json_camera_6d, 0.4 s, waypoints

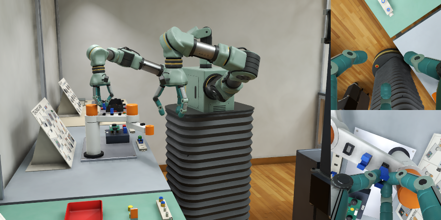R -296 -25 1658, 10 99 7, -99 10 1, 3, tips 0 -13 145, 6 5 143, -6 5 142. L 29 5 1208, 1 98 18, -100 2 -9, 62, tips 0 38 146, 34 -19 147, -34 -19 147. Base. Camera 522, -1 -98 -18
{"right": {"position": [-0.296, -0.025, 1.658], "rotation": [-0.005, 0.066, -0.998, -0.995, 0.103, 0.012], "gripper": 0.003, "thumb": [0.000, -0.013, 0.145], "index": [0.006, 0.005, 0.143], "middle": [-0.006, 0.005, 0.142]}, "left": {"position": [0.029, 0.005, 1.208], "rotation": [0.096, 0.180, -0.979, -0.995, 0.022, -0.093], "gripper": 0.062, "thumb": [0.000, 0.038, 0.146], "index": [0.034, -0.019, 0.147], "middle": [-0.034, -0.019, 0.147]}, "base": [0.000, 0.000, 0.000]}

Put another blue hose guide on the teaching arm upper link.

{"right": {"position": [-0.296, -0.021, 1.658], "rotation": [0.002, 0.057, -0.998, -0.995, 0.100, 0.004], "gripper": 0.000, "thumb": [0.000, -0.005, 0.141], "index": [-0.002, -0.001, 0.138], "middle": [0.001, 0.000, 0.138]}, "left": {"position": [0.029, 0.005, 1.208], "rotation": [0.096, 0.180, -0.979, -0.995, 0.022, -0.093], "gripper": 0.061, "thumb": [0.000, 0.038, 0.146], "index": [0.035, -0.019, 0.146], "middle": [-0.034, -0.019, 0.147]}, "base": [0.000, 0.000, 0.000]}
